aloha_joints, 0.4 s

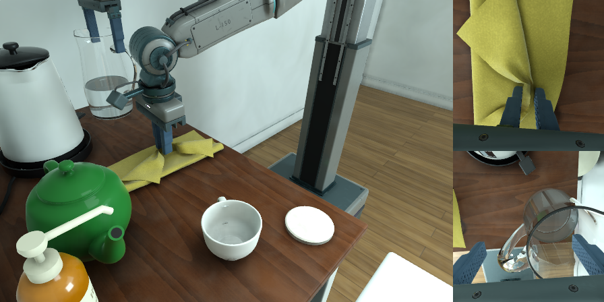R joints 33 -2 78 -2 -111 0, 657 -221 197, 0 0 -100, 0 -100 0, 110. L joints 44 -17 26 -8 -73 12, 680 10 26, -3 -7 -100, -4 -100 7, 15. Torso joints 931. Camera 982 500 392, -59 -58 -56, -71 71 1
[0.776, -0.294, 0.455, -0.142, -1.266, 0.213, 0.14, 0.574, -0.040, 1.364, -0.037, -1.936, 0.007, 1.00, 0.931]

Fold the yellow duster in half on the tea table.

[0.791, -0.294, 0.471, -0.102, -1.328, 0.248, 0.14, 0.574, -0.040, 1.363, -0.036, -1.936, 0.007, 1.00, 0.931]
